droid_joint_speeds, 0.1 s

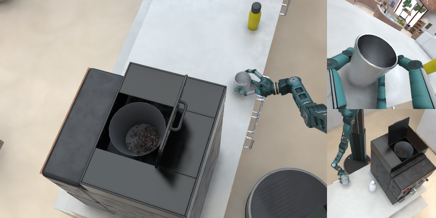R joints 19 24 40 79 -79 -12, 618 29 55, 86 39 -32, 41 -91 1, 74, tips 0 -74 150, 26 15 152, -27 16 152. Torso joints 811. Camera -115 652 1828, 40 -10 -91, -44 -89 -10

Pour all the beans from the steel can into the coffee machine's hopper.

[0.00, -0.08, 0.21, -0.02, -0.02, 0.12, 0.48, 0.000, -0.010, -0.003, 0.002, 0.011, 0.002, -0.011, 0.011, 0.000, 0.000]
